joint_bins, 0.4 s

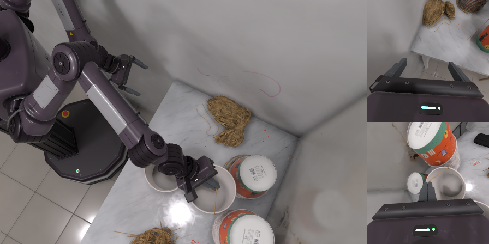R joints 134 -12 112 96 43 8 80, 557 -561 347, 52 -43 -74, -85 -21 -48, 0. L joints 140 -7 -132 127 -32 -24 4, 434 -58 156, 61 -30 -73, -50 -86 -6, 110. Torso joints 650. Camera 439 -617 1262, 9 29 -95, 95 -30 0

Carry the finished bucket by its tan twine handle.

142 143 119 118 165 128 81 0 128 128 128 128 128 128 128 255 128
